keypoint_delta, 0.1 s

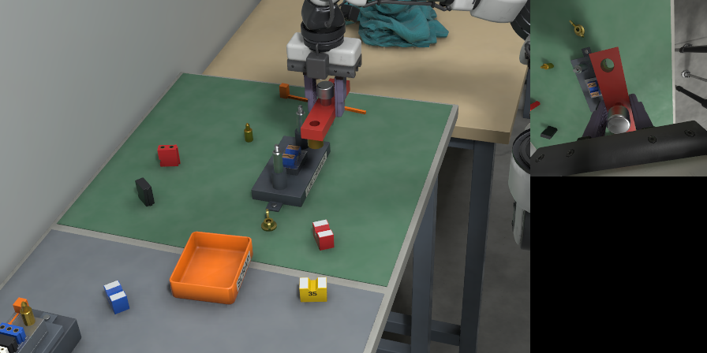R 39 778 1237, -1 100 0, 94 1 -34, 36. Base. Camera 932, -5 59 80, 100 8 0

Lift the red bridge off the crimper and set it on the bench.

R526538491535500487467499511
